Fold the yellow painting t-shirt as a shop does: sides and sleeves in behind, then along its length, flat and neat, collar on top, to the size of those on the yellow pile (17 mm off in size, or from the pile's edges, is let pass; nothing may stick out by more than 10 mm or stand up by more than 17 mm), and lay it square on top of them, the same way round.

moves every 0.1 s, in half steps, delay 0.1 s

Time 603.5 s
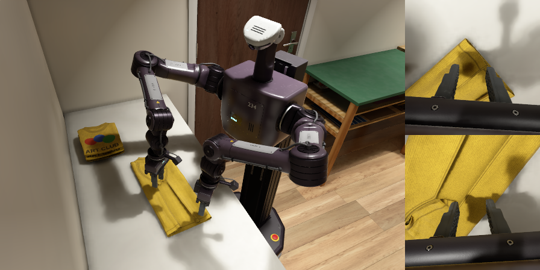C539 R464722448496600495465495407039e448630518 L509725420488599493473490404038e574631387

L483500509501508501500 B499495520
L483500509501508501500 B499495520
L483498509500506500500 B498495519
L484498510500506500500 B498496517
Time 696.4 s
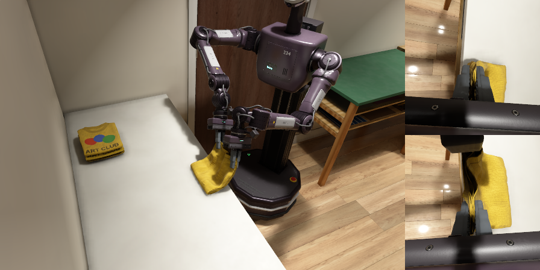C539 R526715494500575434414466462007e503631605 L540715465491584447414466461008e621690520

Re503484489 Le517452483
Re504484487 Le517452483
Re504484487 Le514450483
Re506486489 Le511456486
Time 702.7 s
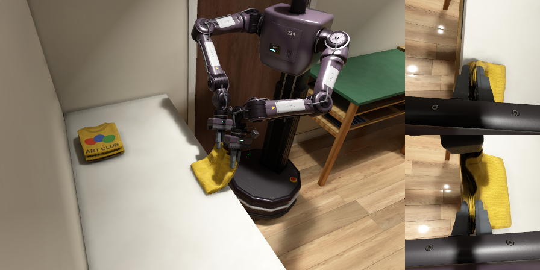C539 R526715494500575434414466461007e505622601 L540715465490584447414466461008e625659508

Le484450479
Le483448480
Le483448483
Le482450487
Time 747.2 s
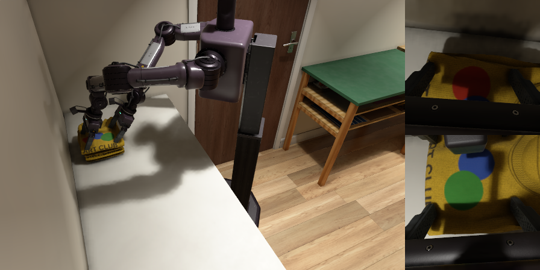C539 R402721520446580474456500590109e461627602 L373721507461590481456500590109e436618468

R501498507 L500498506
R501498507 L500498506
R500498506 L500498506
R500498506 L501498504
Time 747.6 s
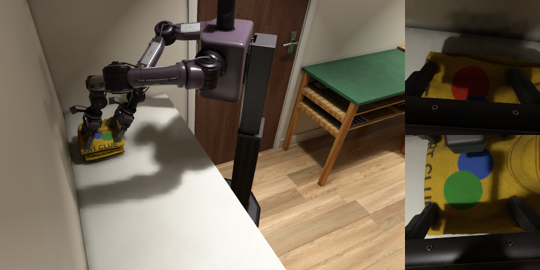C539 R401721522446580474456500590109e461627602 L373721508461590481456500590110e436619469

L503498506
hold
hold
hold
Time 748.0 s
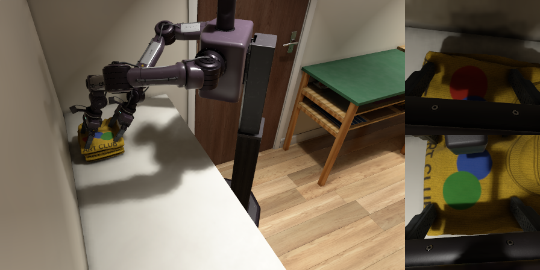C539 R401720522446580474456500590109e461627603 L372721509461590481456500590110e436619470

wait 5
R501500504 L500498503
R500500506 L501498504
R500500508 L501498507
R500498508 L500498506
R501498507 L500500506
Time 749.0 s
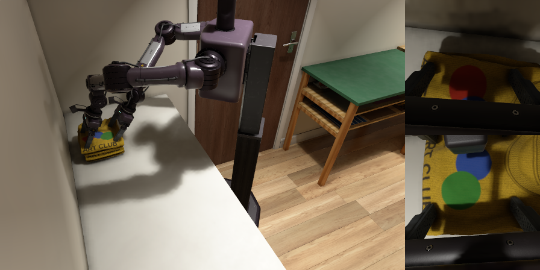C539 R401721523446580474456500590109e461627604 L372721509461590481456500590110e436619471

R500498506 L500500506
R499500507 L500498506
L500498506
R501498504
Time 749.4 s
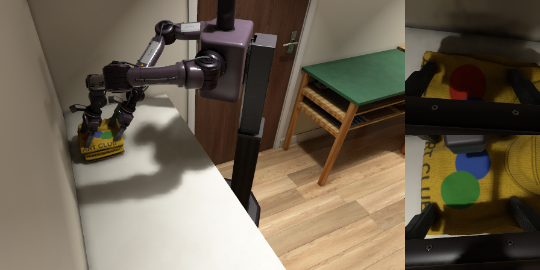C539 R400721524446580474456500590109e461627604 L371721510461590481456500590110e435619472

R503498503 L503498503
hold
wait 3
R501490501 L503490503
R501480501 L504482501
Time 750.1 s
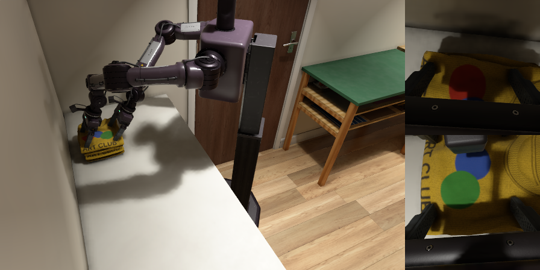C539 R400721524446580474456500590109e461627605 L371721511461590481456500590110e435619472

R503472503 L503474500
R504470501 L501470501
R503468500e499482501 L501466501
R501468501e499482501 L503464500
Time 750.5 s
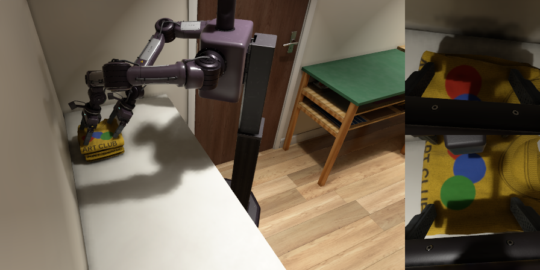C539 R400715524446580474456500590109e461623606 L371715511460590481456500590110e436616470

R504472501e499484501 L503462500
R510476504 L504460501
R518476513501500499500 L504456504
R530480521501500496500 L507456507
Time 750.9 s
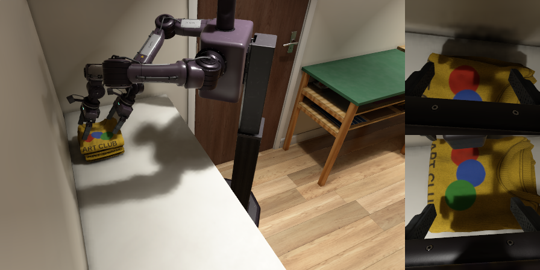C539 R402709525446580474456500590109e461620608 L372706511460590481456500590110e437612469

R538486524501500496500 L511456508
R541490527501500496500 L513454510
R540494525501500496500 L513454513e501478507
R538498524503500494500 L514458514e501476510
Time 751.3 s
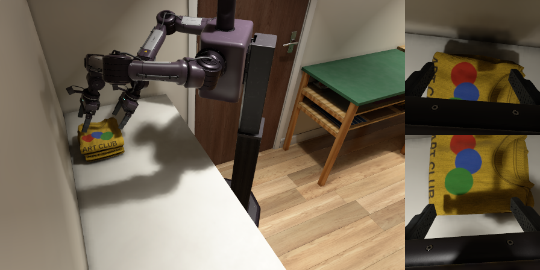C539 R409707530449582475456500590109e463617614 L373697512460590481456500590110e438607468

R537498522503500494500 L516460515
R534498522504500496500 L517462514
R531498520503500497500e504490513 L517464517e501476516
R530500518501500496500 L517466517e503470520
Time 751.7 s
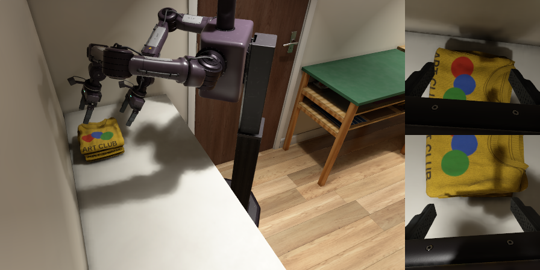C539 R416706535452584477456500590109e464615618 L376689516461590481456500590110e439602469

R528500517501500496500 L516470515e503476517
R527500515501500496500 L514474514
R521498513 L513478513
R516498510501500499500 L511484511e501486513
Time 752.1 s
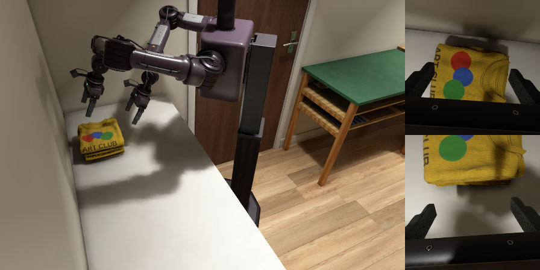C539 R422707538454586477456500590109e465614621 L379683519460590481456500590110e440598471

R510498507501500499500 L507490507
hold
R503500500
L503498500
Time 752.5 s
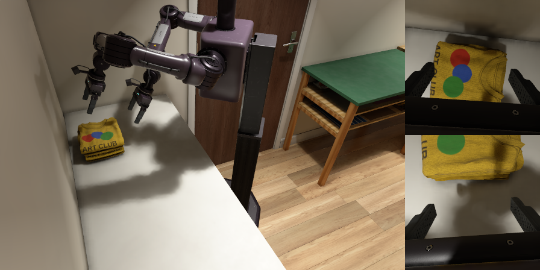C539 R423706539455586478456500590109e465614621 L380682520461590481456500590110e440596472

hold
hold
R492498497499500501500 L497508500
R482496493499500504494 L492520497500500500494
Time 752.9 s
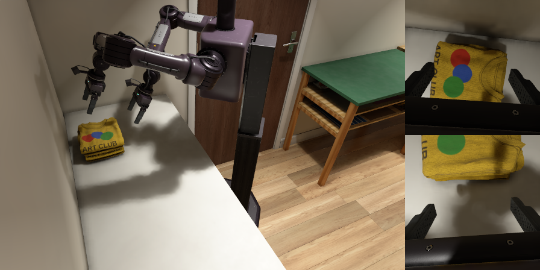C539 R423707539455586478456500590109e465614621 L380682520461590481456500590110e440596472

R476498490499500504500 L487526496
R473498490499500504490 L486528497499500501490
R473498490499500504500 L487530496
R473496490497500506496 L490532496500500500496
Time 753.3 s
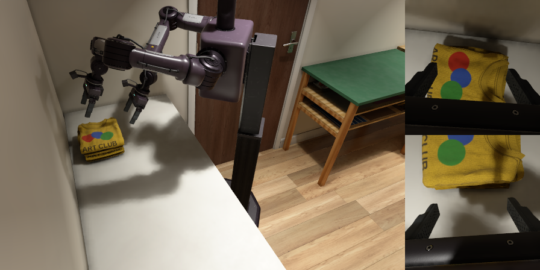C539 R416706536452585477456500590099e464616619 L376689518461590480456500590100e438600473

R470496490497500506500e497502489 L489532497
R470498490497500506496e497504489 L490534496500500500496
R472498489497500506500e497506489 L490536496
R472498489497500506497e496508487 L492536497500500500497
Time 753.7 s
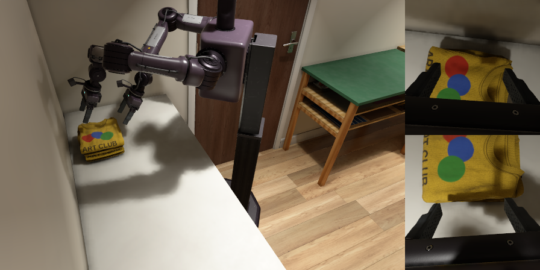C539 R410706534449582476456500590091e463616616 L373696517461590480456500590092e437604474

R473498490e497506486 L494536497
R476502493497500503500e497508489 L496534499
R479508493497500503500 L497532500
R479512493499500504496 L497528500500500503496
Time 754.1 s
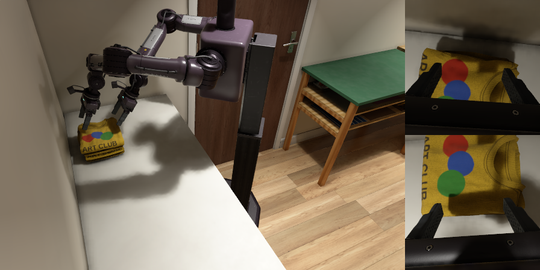C539 R403707531447581474456500590088e462618614 L371705517461590480456500590089e436609476

R482514493 L499528499
R487516496 L501526499
R493512499 L501518501
R500512500 L501512501
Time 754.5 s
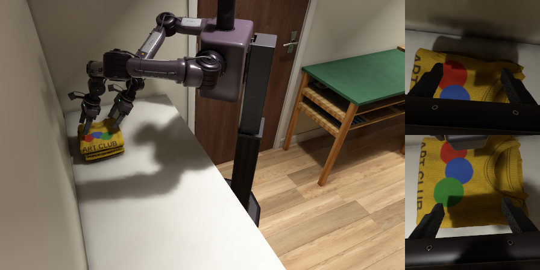C539 R399711530446580474456500590084e462621611 L370711516460590480456500590085e435612477

R504512501 L503512500
R503514503 L503514500
R501514501 L503516500
R501516501 L504516501
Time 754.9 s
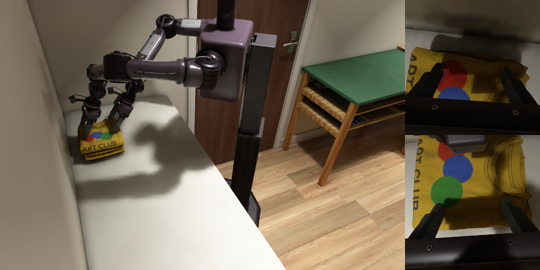C539 R399714530446580474456500590084e462623611 L370715516460590480456500590085e435614478

R503518503 L504516501
R503518503e499508493 L503516503
R503516500 L501516501
R503514500 L503514500
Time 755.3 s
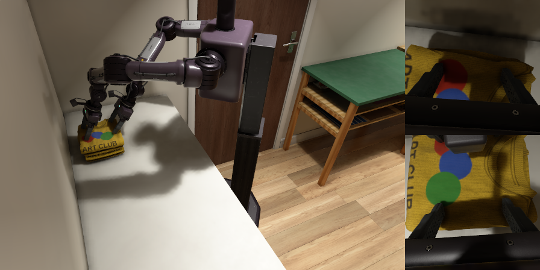C539 R399719530446580474456500590084e462625609 L370719516460590480456500590085e434617478

R504512501 L503512500
R501510501 L504510501
R501506501
L501500501
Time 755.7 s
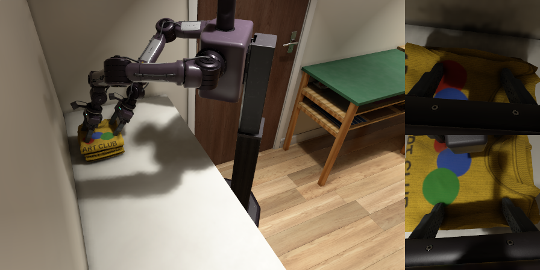C539 R399721530446580474456500590084e462627609 L371721516460590480456500590085e434618479

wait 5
R503498503
hold
hold
hold
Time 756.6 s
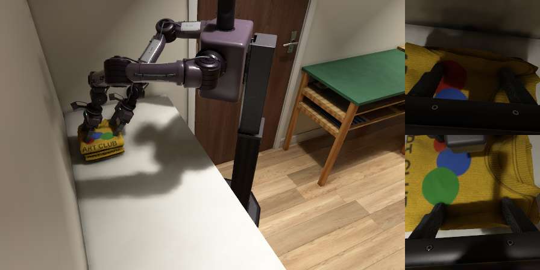C539 R399721530446580474456500590084e462627609 L370721516460590480456500590085e434618479

R500498503 L501498501
R499498504500498500500 L500498503
R499498507 L500498506
R499500507 L500498506500498500500
R499500507500498500500 L499498504
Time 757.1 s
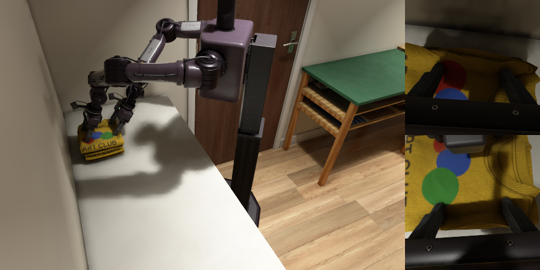C539 R398721531446580473455500590084e462627610 L370721517460590480455500589085e434618480

R499498507 L499498504500498500500
R496498507499498501500 L500498506
R496498507 L500498506500498500500
R499498507500498500500 L499498504
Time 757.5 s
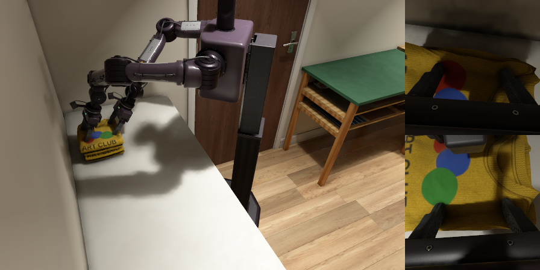C539 R397721532446580472454500589085e462626611 L369721518461590480454500589085e434619481

R500498506 L499498504
hold
hold
hold
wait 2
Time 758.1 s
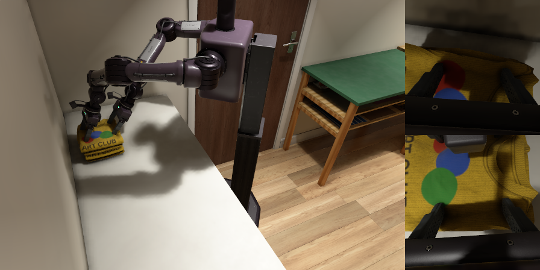C539 R397721533446580472454500589084e462626611 L368721518461590480454500589085e434619482

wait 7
L504498499
R504498499 L506498497
R506498497 L506498497
R507500496 L504498496
R506500494 L506498494
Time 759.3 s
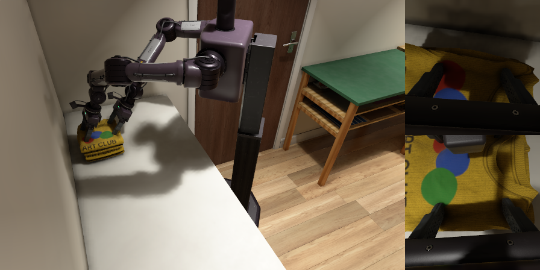C539 R397721532447580472453500589084e462627611 L369721517461590480454500589085e434619481

R506498494 L507498496
R507498496 L507498496
R507498496 L507498496
R506498494500502500500 L506498494
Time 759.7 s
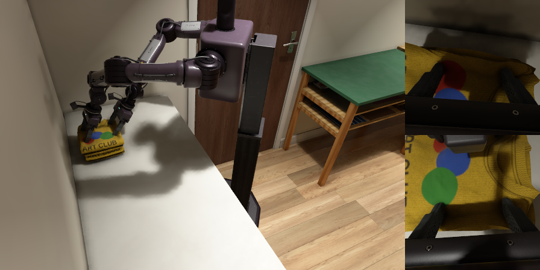C539 R398721531446580472454500589084e462627610 L370722516461590480454500589085e434619479

R506498494 L506498494
R506498494 L506498494
R506498497 L506498497500502500500
hold
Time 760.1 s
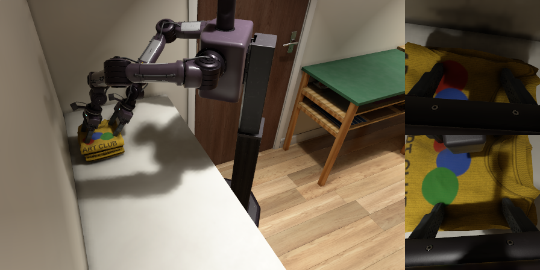C539 R399721530446580473454500589084e462627609 L371722515461590480454500589085e434618478

hold
hold
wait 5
Re499494493 L501498501
R501498504 L501498504
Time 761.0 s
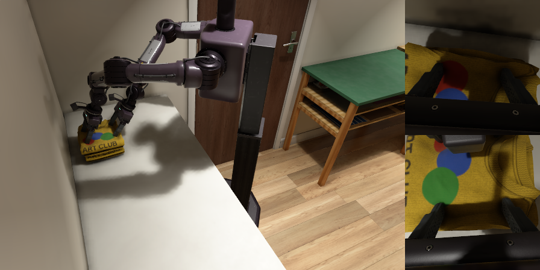C539 R399721530446580473454500589084e462626609 L371722515461590480454500589085e434618478

R500498506 L500498506
R499498507 L500496506
R500488506 L501490504
R503480503 L503482503
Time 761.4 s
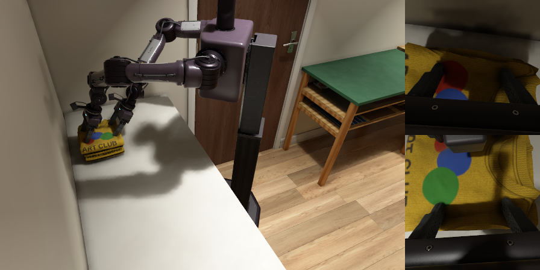C539 R398720531446580473454500589084e462626610 L370721516461590480455500589085e434618479

R503474500 L501474501
R503470500 L501470501
R501468501 L504468501
R503468503 L504464501500500500503
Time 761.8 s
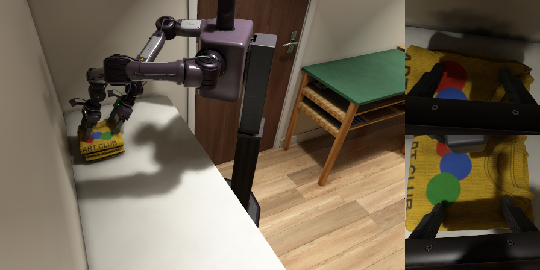C539 R398715530446580473454500589084e462623611 L370716516461590480455500589085e435615477

R503470503 L503462500
R506474503500500500505 L503460500500500500505
R517478506501502499500e499484501 L506456503
R530480507501502496510e500484506 L507454504499500501509
